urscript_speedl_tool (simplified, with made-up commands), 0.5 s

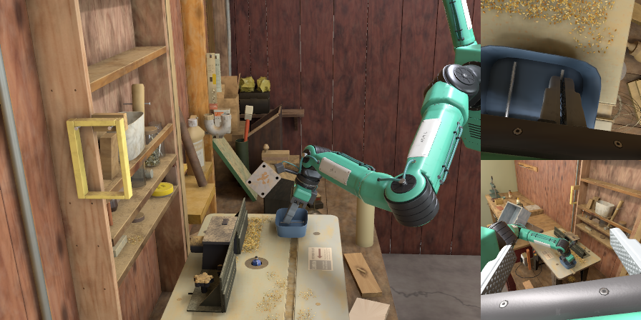R 628 58 1904, -64 9 -76, -76 -22 61, 110. L 111 688 1451, -42 91 5, 13 0 99, 3. Camera 1069, -1 32 95, 100 5 0

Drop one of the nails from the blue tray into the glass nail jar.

right: speedl(in_tool([0.000, 0.000, 0.000, 0.00, 0.00, 0.00]), a=5)
right: rq_move(0)
left: speedl(in_tool([0.014, 0.000, -0.030, 0.00, 0.00, 0.00]), a=5)
left: rq_move(254)
